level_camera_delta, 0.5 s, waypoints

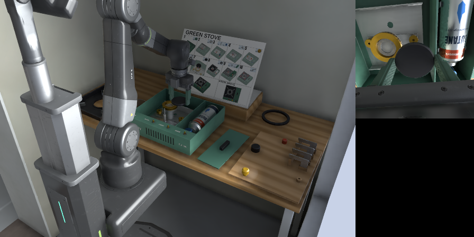R 1 687 1198, 0 100 -1, 84 -1 -55, 71. Base. Camera 829, -1 55 84, 100 1 0

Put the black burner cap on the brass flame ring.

R454523547500501500495 B500500500
